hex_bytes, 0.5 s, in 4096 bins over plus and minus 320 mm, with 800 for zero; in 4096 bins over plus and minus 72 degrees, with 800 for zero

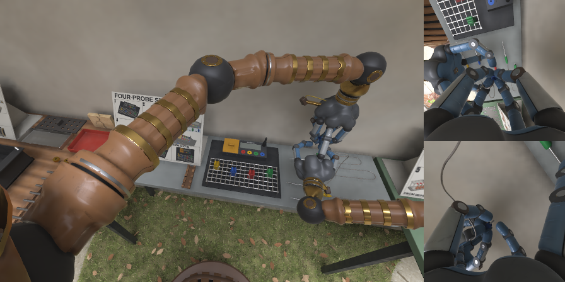R 407 588 475, 37 1 93, -93 0 37, 17, tips 0 -18 163, 145 0 158, 0 19 163, -139 0 163. L 406 549 471, 0 100 0, -39 0 92, 7, tips 0 12 179, 14 -1 179, 0 -14 178, -12 -1 179. Base. Camera 770, 0 77 64, 100 0 0

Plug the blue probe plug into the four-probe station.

8327FD70F800800800EBF8008008008008008008008008008067FF809803806762800800800FFF800800800800800800800800800800800800800800800
